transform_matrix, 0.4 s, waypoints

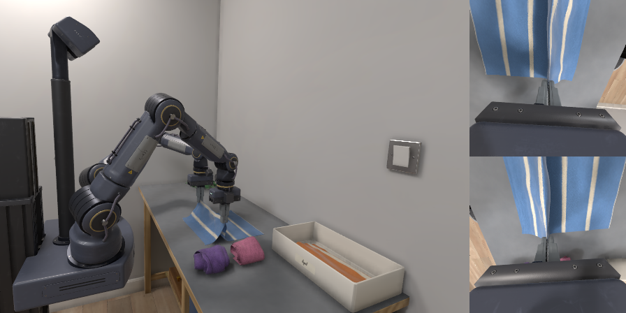R 493 -139 846, 0 0 -100, 100 2 0, 2. L 486 123 846, 0 0 -100, -100 -2 0, 2. Base. Camera 83 -1029 1231, 44 89 -14, 90 -44 4
right matrix: -0.017 1.000 0.000 0.493 1.000 0.017 -0.001 -0.139 -0.001 0.000 -1.000 0.846; gripper: 0.002
left matrix: 0.023 -1.000 -0.004 0.486 -1.000 -0.023 -0.004 0.123 0.004 0.004 -1.000 0.846; gripper: 0.002
base: 0.000 0.000 0.000

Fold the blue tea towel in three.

right matrix: -0.001 1.000 0.001 0.526 1.000 0.001 -0.004 -0.139 -0.004 0.001 -1.000 0.875
left matrix: 0.003 -1.000 0.000 0.519 -1.000 -0.003 0.004 0.125 -0.004 0.000 -1.000 0.874
base: 0.000 0.001 0.000
